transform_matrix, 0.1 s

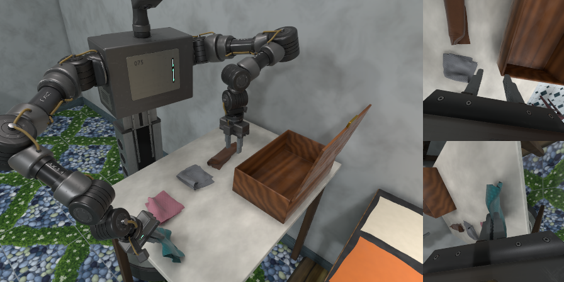R 554 -246 94, -4 60 -80, 9 -80 -60, 3. L 428 164 192, 8 1 -100, 99 14 8, 45. Base. Camera 1045 -458 822, -63 52 -57, 61 79 4
right matrix: 0.995 0.089 -0.039 0.554 0.095 -0.797 0.597 -0.246 0.022 -0.598 -0.801 0.094; gripper: 0.003
left matrix: -0.141 0.987 0.075 0.428 0.990 0.140 0.014 0.164 0.003 0.077 -0.997 0.192; gripper: 0.045
base: 0.000 0.000 0.000

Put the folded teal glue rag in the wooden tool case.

right matrix: 0.999 0.045 -0.011 0.549 0.045 -0.858 0.511 -0.230 0.014 -0.511 -0.859 0.114; gripper: 0.000
left matrix: -0.141 0.987 0.076 0.428 0.990 0.140 0.014 0.164 0.003 0.077 -0.997 0.192
